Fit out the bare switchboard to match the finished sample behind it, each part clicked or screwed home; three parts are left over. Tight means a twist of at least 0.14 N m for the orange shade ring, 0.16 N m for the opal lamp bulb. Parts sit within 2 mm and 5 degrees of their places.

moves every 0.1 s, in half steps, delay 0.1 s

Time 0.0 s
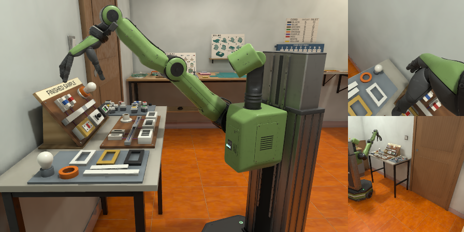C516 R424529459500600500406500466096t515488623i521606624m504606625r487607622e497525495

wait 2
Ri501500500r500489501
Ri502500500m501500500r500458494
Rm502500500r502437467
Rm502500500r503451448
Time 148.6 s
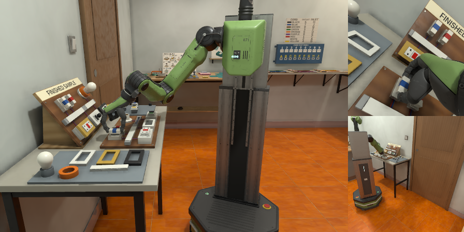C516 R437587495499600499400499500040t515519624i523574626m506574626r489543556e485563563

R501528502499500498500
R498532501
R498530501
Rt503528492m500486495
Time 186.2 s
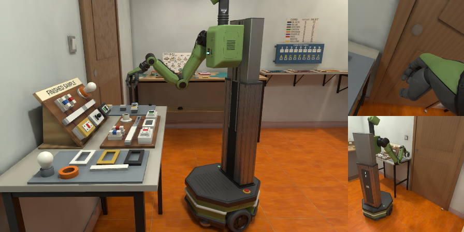C516 R426572672484598490405488530020t515529624i523564625m506564625r490540566e510571700

R510560522509490506500t500492500i500508500m500508500
R518586529512486507500
R521602531511482509500
R526610531510482508500
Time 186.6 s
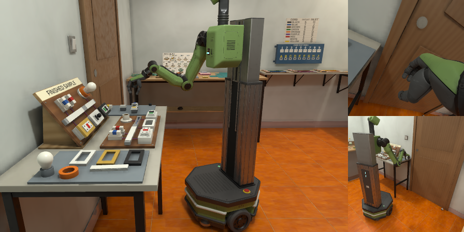C516 R428587677481598495404482521035t515522624i523571625m506572625r490540566e519573706

R528612530507482507500
R528612527505482507500
R531610525503484505500
R531610525501486504500
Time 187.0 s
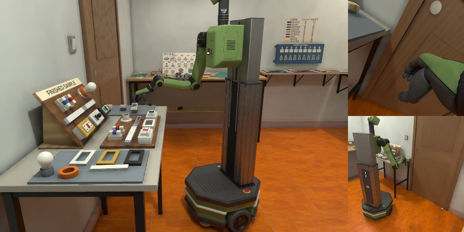C516 R434611684476597497403477506036t515521624i523572625m506572625r490540566e535575715

R530610523498488504500
R531608525498492504500
R530602526497494502500
R522582521497496502500
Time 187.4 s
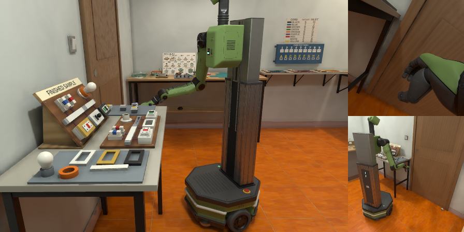C516 R441635689475597494403474499036t515521624i523572625m506572625r490540566e543576716

R518562516
R510532510498498501500
R502510503
hold
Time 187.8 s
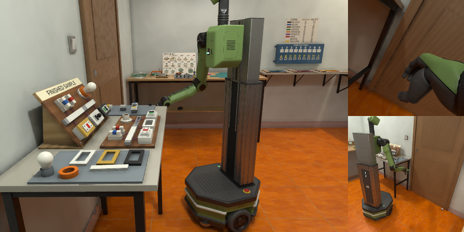C516 R444646692473596492404473497036t515521624i523572625m506572625r490540566e545577715

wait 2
B500500496
B500500490
B500500482
B500500475
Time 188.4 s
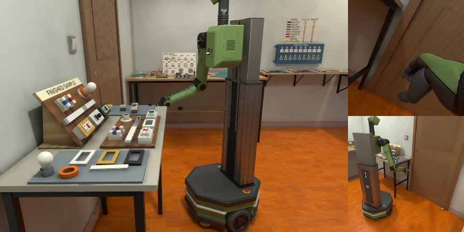C516 R444646694473596493404473499036t515521624i523572625m506572625r490540566e545577715

R501500502500500500500 B500500468
B500500462
R501500502 B500500456
B500500450
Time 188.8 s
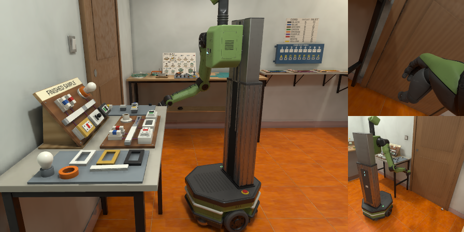C516 R449646706473596495404473507036t515521624i523572625m506572625r490540566e552577718

B500500444
B500500440
B499500435
R501498502 B499500430
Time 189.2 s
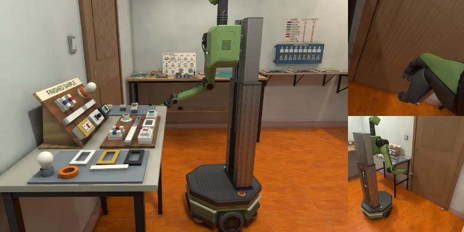C516 R460646728472596500407473523036t515521624i523572625m506572625r490540566e564577722

B500500426
B500500423
B500500420
R500500500 B500500418
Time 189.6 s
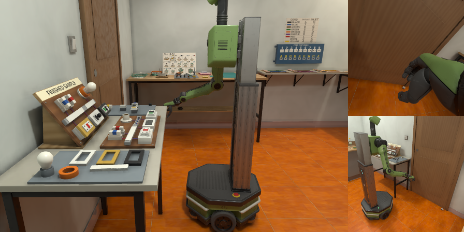C516 R481646753473596506414473543036t515521624i523572625m506572625r490540566e580577725

B499500417
B499500416
B500500416
B500500416
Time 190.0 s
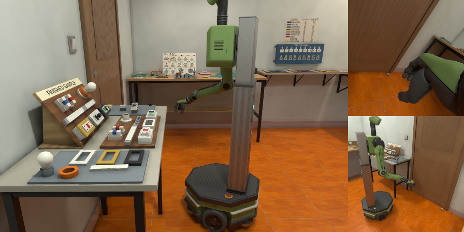C516 R510646775475596512427473563036t515521624i523572625m506572625r490540566e599577723

B499500418
B499500419
B500500421
B500500424
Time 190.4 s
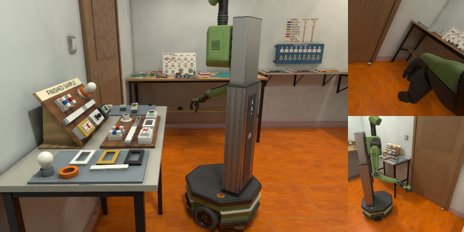C516 R544646789479596518446473580036t515521624i523572625m506572625r490540566e617577716

B500500428
B500500432
B500500436
B499500442
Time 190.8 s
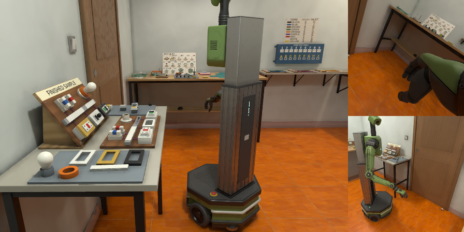C516 R575646794483596522465473590036t515521624i523572625m506572625r490540566e631577707

R498500501 B499500447
B500500452
B500500458
B500500465
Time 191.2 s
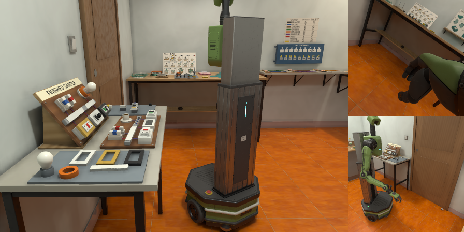C516 R599646793487596525480473594036t515521624i523572625m506572625r490540566e640577698

B500500472
B500500479
R498500501 B500500486
R497500502 B500500493
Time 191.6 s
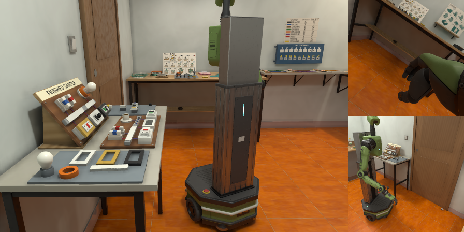C516 R612646791490596526488473596036t515521624i523572625m506572625r490540566e644577693

B502499498
B508500502
R500500500 B516500505
B524500508
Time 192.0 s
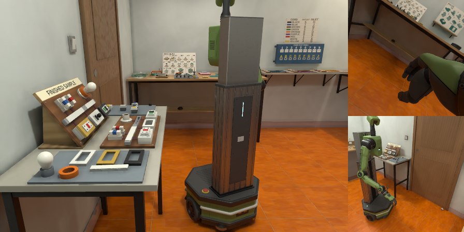C516 R613646792490596526490473596036t515521624i523572625m506572625r490540566e644577693

B532500511
B539500514
B546500515
B552501516
